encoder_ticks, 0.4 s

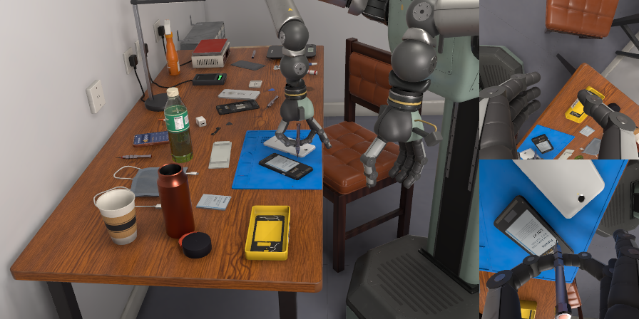R joints 114 38 -123 128 -61 3 11, 412 -158 65, 1 7 -100, -97 26 1, 5, tips 0 -13 129, 23 81 144, 0 10 131, -23 81 144. L joints 139 55 -126 125 -76 15 -26, 472 291 216, 18 0 -98, 98 -2 18, 52, tips 0 36 145, 23 -34 146, 0 -34 146, -23 -34 146. Torso joints 629. Base. Camera 1056 971 770, -33 -80 -49, -90 42 -8
3341,2477,644,3506,1359,2084,2172,5,0,-13,129,23,81,144,0,10,131,-23,81,144,3631,2676,612,3473,1189,2219,1755,52,0,36,145,23,-34,146,0,-34,146,-23,-34,146,629,0,0,2048

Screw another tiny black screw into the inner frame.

3374,2450,599,3478,1388,2146,1531,0,0,8,112,23,82,144,0,-23,98,-23,82,144,3632,2676,613,3473,1188,2220,1755,52,0,36,145,23,-34,146,0,-34,147,-23,-34,147,628,0,0,2048
